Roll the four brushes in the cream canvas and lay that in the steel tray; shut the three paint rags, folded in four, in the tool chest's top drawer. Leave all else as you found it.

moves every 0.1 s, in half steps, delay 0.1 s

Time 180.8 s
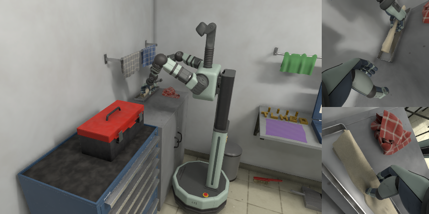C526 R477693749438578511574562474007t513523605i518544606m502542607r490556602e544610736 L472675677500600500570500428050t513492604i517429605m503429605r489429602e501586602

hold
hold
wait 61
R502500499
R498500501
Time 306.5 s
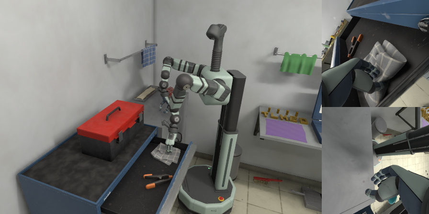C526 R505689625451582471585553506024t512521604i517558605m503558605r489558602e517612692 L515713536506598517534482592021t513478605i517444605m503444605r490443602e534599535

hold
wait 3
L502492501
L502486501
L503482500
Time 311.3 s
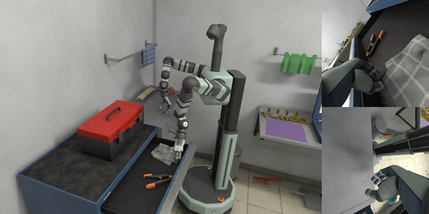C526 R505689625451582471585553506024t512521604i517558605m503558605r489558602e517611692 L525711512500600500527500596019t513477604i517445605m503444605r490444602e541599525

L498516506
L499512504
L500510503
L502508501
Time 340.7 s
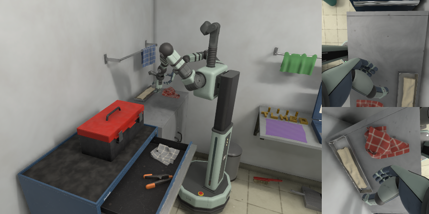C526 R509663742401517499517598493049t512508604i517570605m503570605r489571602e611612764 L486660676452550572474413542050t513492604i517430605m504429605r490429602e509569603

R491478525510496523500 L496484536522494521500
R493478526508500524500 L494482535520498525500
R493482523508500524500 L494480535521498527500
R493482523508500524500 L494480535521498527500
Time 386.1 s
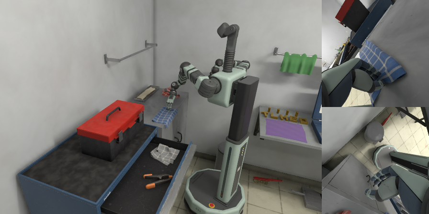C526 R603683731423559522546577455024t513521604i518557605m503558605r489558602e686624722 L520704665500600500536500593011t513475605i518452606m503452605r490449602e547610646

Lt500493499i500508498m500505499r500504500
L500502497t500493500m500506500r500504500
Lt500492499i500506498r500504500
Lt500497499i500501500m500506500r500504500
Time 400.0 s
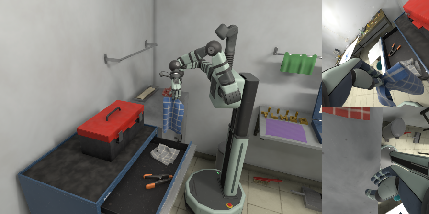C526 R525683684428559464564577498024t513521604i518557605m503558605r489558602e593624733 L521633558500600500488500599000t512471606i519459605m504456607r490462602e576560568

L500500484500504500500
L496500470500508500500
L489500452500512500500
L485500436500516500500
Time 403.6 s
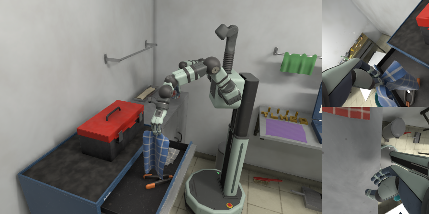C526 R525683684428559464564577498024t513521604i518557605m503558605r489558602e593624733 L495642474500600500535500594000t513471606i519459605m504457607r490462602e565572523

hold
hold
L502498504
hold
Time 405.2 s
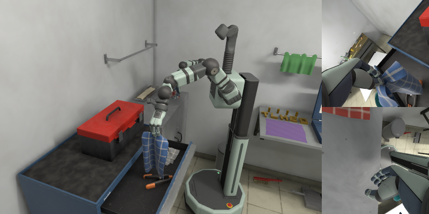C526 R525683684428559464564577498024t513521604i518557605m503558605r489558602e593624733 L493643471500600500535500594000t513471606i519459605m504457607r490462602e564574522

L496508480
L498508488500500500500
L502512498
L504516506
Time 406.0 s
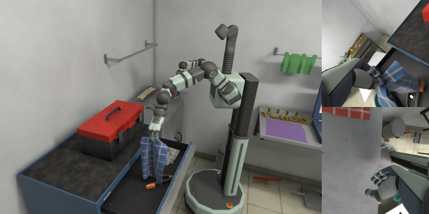C526 R525683684428559464564577498024t513521604i518557605m503558605r489558602e593624733 L492649470500600500535500594000t513471606i519459605m504457607r490462602e562577521

L512522524
L510522524
L510522524
L510522524
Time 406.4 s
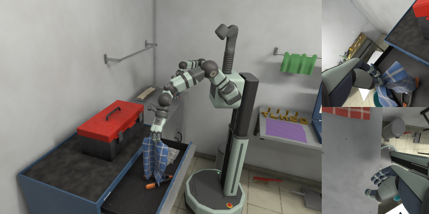C526 R525683684428559464564577498024t513521604i518557605m503558605r489558602e593624733 L494654474500600500535500594000t513471606i519459605m504457607r490462602e563576521

L512522524
L512522524
L512522524
L510522522
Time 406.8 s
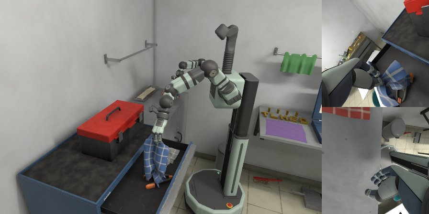C526 R525683684428559464564577498024t513521604i518557605m503558605r489558602e593624733 L496659480500600500535500594000t513471606i519459605m504457607r490462602e563576521

L510522522
L512522524
L512524524
L512522524
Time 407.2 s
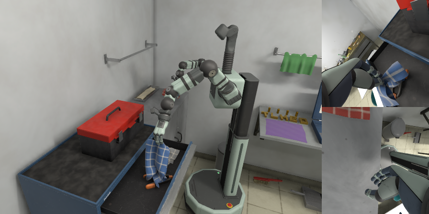C526 R525683684428559464564577498024t513521604i518557605m503558605r489558602e593624733 L498664485500600500535500594000t513471606i519459605m504457607r490462602e562576522

L512522524
L512522522
L512524522
L510522524
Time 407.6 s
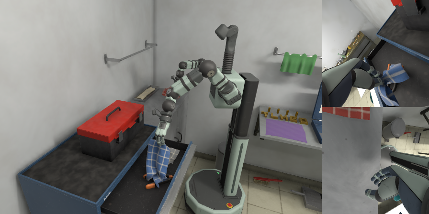C526 R525683684428559464564577498024t513521604i518557605m503558605r489558602e593624733 L500669490500600500535500594000t513471606i519459605m504457607r490462602e561577523

L510522524
L510522524
L512524524
L512522522e490510500
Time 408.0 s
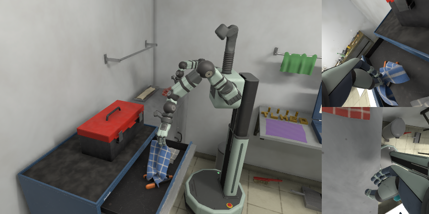C526 R525683684428559464564577498024t513521604i518557605m503558605r489558602e593624733 L501674495500600500535500594000t513471606i519459605m504457607r490462602e559578524

L510516518
L508512512
hold
hold
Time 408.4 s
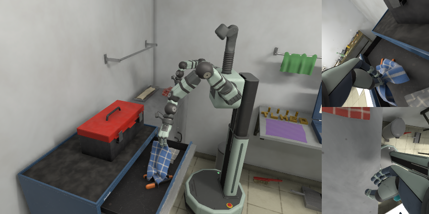C526 R525683684428559464564577498024t513521604i518557605m503558605r489558602e593624733 L503678499500600500535500594000t513471606i519459605m504457607r490462602e557579525

L502498500
hold
hold
hold
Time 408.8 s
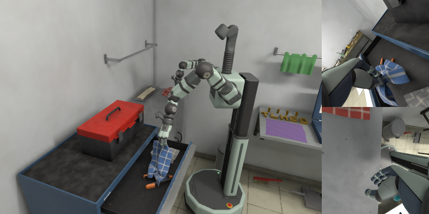C526 R525683684428559464564577498024t513521604i518557605m503558605r489558602e593624733 L503678500500600500535500594000t513471606i519459605m504457607r490462602e557579525

Lm500510495
hold
hold
hold
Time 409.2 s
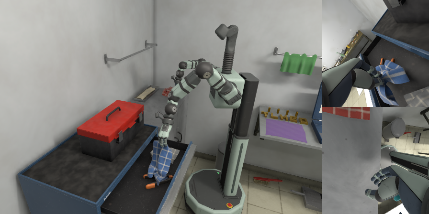C526 R525683684428559464564577498024t513521604i518557605m503558605r489558602e593624733 L503678500500600500535500594000t513471606i519459605m505457607r490462602e557579525

hold
hold
hold
L504504504
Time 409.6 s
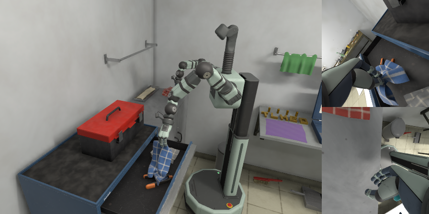C526 R525683684428559464564577498024t513521604i518557605m503558605r489558602e593624733 L503678500500600500535500594000t513471606i519459605m505457607r490462602e557579525

L506508510
L508510518
L510514522
L512516524
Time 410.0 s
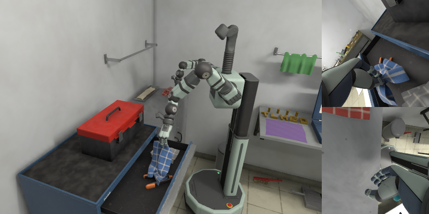C526 R525683684428559464564577498024t513521604i518557605m503558605r489558602e593624733 L504680503500600500535500594000t513471606i519459605m505457607r490462602e556580526

L512516524
L512514524
L512514524
L512516524
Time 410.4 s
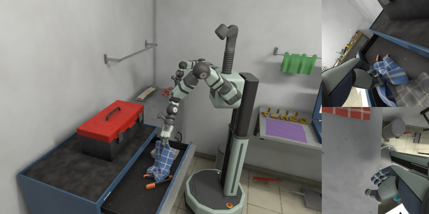C526 R525683684428559464564577498024t513521604i518557605m503558605r489558602e593624733 L506684508500600500535500594000t513471606i519459605m505457607r490462602e554581528

L510516524
L510514524
L512514522
L512514522
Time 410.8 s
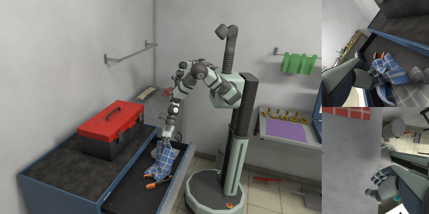C526 R525683684428559464564577498024t513521604i518557605m503558605r489558602e593624733 L508687514500600500535500594000t513471606i519459605m505457607r490462602e552582531

L510514522
L510514522
L510512520
L510512520
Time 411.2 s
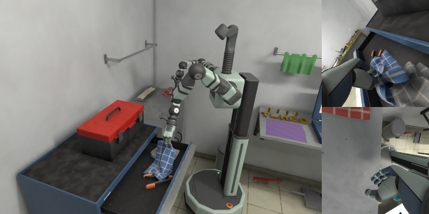C526 R525683684428559464564577498024t513521604i518557605m503558605r489558602e593624733 L510691519500600500535500594000t513471606i519459605m505457607r490462602e549584534

L510512520
L510512520
L510512522
L510512520
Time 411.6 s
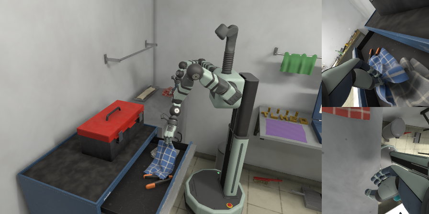C526 R525683684428559464564577498024t513521604i518557605m503558605r489558602e593624733 L512694524500600500535500594000t513471606i519459605m505457607r490462602e547586538

L510512520
L508510516
L506506510
L506502504
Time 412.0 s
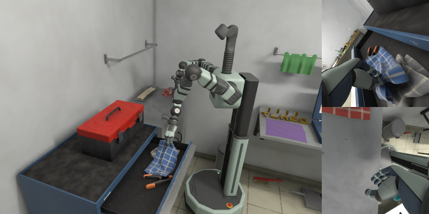C526 R525683684428559464564577498024t513521604i518557605m503558605r489558602e593624733 L513696528500600500535500594000t513471606i519459605m505457607r490462602e545587541

L504500500
hold
hold
hold
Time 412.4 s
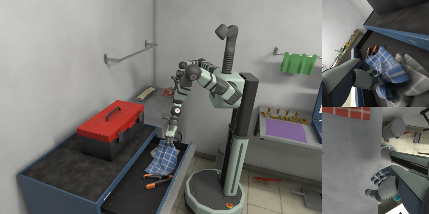C526 R525683684428559464564577498024t513521604i518557605m503558605r489558602e593624733 L513696528500600500535500594000t513471606i519459605m505457607r490462602e545587541

hold
L502500496
hold
hold
hold
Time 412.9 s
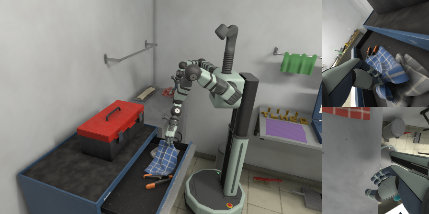C526 R525683684428559464564577498024t513521604i518557605m503558605r489558602e593624733 L513696528500600500535500594000t513471606i519459605m505457607r490462602e545587541

hold
L502500502
L504500506
L506502510
L508502514
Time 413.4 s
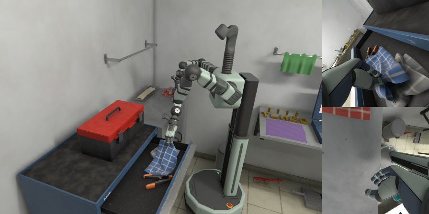C526 R525683684428559464564577498024t513521604i518557605m503558605r489558602e593624733 L513696529500600500535500594000t513471606i519459605m505457607r490462602e545587541

L508502514
L508502514
L508502514
L508502514
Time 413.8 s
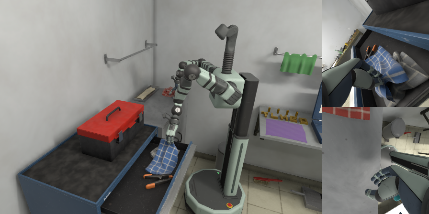C526 R525683684428559464564577498024t513521604i518557605m503558605r489558602e593624733 L515697532500600500535500594000t513471606i519459605m505457607r490462602e544588544

L508502512
L506500508
hold
hold
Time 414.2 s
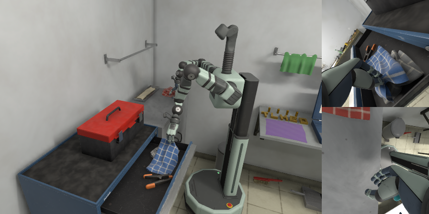C526 R525683684428559464564577498024t513521604i518557605m503558605r489558602e593624733 L516697535500600500535500594000t513471606i519459605m505457607r490462602e544588546

L502500498
hold
L502498498
L502496494502500500500
L500494492504500498500
L498490488506500498500
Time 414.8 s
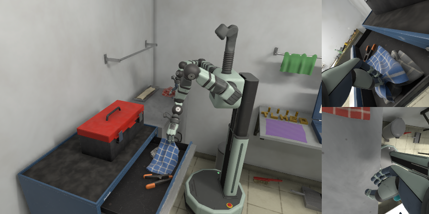C526 R525683684428559464564577498024t513521604i518557605m503558605r489558602e593624733 L516697534500600501535499594000t513471606i519459605m505457607r490462602e544588546

L496486484508500498500
L496486482510500496500
L496486482510500496500
L496486480510500496500
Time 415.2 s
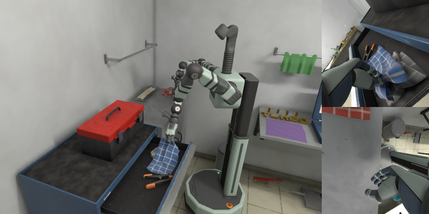C526 R525683684428559464564577498024t513521604i518557605m503558605r489558602e593624733 L515694532503600507535492593000t513471606i519459605m505457607r490462602e547585540

L494488478512500496500
L494490476514500496500
L494492474514500496500
L494492474514500494500
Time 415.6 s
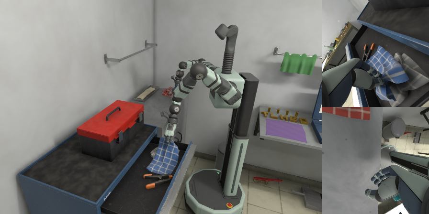C526 R525683684428559464564577498024t513521604i518557605m503558605r489558602e593624733 L513692527506598517534482592000t513471606i519459605m505457607r490462602e552582529

L492492474514500494500
L492494474514500496500
L494496474516500496500
L494498474516500494500
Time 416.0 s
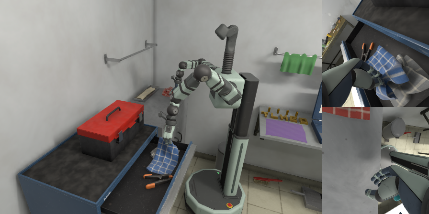C526 R525683684428559464564577498024t513521604i518557605m503558605r489558602e593624733 L511690522510596526533472590000t513471606i519459605m505457607r490462602e555582523

L492500474516500494500
L492504474518500494500
L494506474518500494500
L494506472518500494500
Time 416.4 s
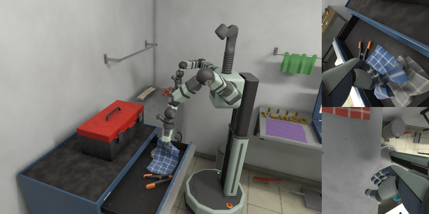C526 R525683684428559464564577498024t513521604i518557605m503558605r489558602e593624733 L509691517514591539532459585000t513471606i519459605m505457607r490462602e558585516

L492504474518500494500
L494504480514500496500
L498502486510500496500
L500500492
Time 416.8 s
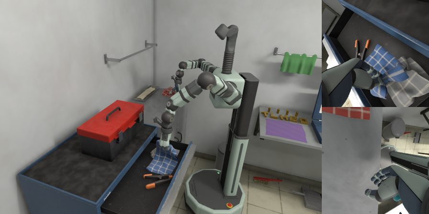C526 R525683684428559464564577498024t513521604i518557605m503558605r489558602e593624733 L508692512518585549530447580000t513471606i519459605m505457607r490462602e559589511

hold
hold
hold
hold
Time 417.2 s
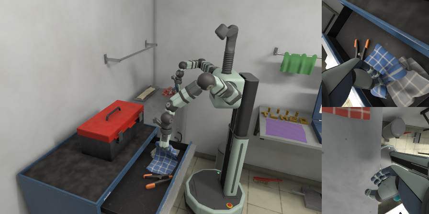C526 R525683684428559464564577498024t513521604i518557605m503558605r489558602e593624733 L507692512519585550529447579000t513471606i519459605m505457607r490462602e559589511

hold
L502500500
L502500502
hold
hold
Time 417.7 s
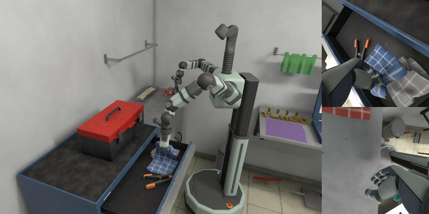C526 R525683684428559464564577498024t513521604i518557605m503558605r489558602e593624733 L507692513519585550530447579000t513471606i519459605m505457607r490462602e558589511

hold
hold
L500502494504500500500
L498506490506500498500
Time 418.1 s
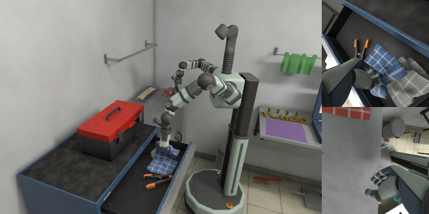C526 R525683684428559464564577498024t513521604i518557605m503558605r489558602e593624733 L507692513519585550530447579000t513471606i519459605m505457607r490462602e558590511

L498510484510500496500
L496514482514500494500
L494514480516500494500
L494514478516500496500
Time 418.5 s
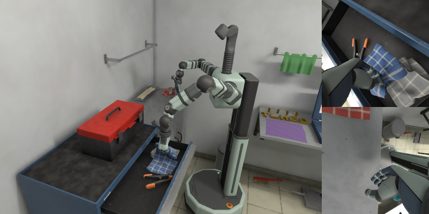C526 R525683684428559464564577498024t513521604i518557605m503558605r489558602e593624733 L506694509521579557527439575000t513471606i519460605m505457607r490462602e557595509

L496514480514500496500
L496514480514500496500
L496516482512500496500
L496516484512500496500
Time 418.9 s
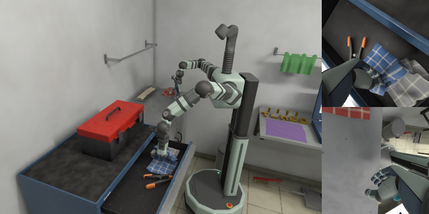C526 R525683684428559464564577498024t513521604i518557605m503558605r489558602e593624733 L505697506524573564526432568000t513471606i519460605m505457607r490462602e556600507

L496514486510500496500
L498514486510500496500
L498516488510500496500
L498516488510500498500
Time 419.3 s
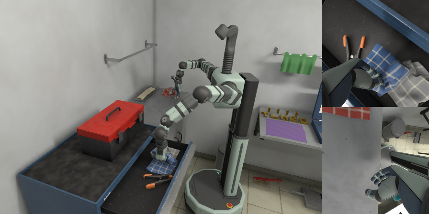C526 R525683684428559464564577498024t513521604i518557605m503558605r489558602e593624733 L504700503526567570523425562000t513471606i519460605m505457607r490462602e553606507

L498514488508500498500
L498514486508500496500
L498516488510500496500
L498516488510500498500
